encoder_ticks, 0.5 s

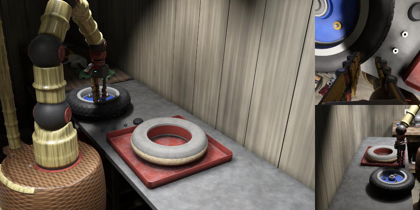R joints -28 2 33 99 0 45 18, 474 238 149, 1 1 -100, 17 -99 -1, 32. Torso joints 250. Base. Camera -600 -960 849, 72 55 -42, 62 -78 3
1729,2070,2419,3179,2052,2561,2253,32,250,0,0,2048

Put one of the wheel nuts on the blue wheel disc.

1770,1995,2452,3279,2051,2511,2040,32,250,0,0,2048
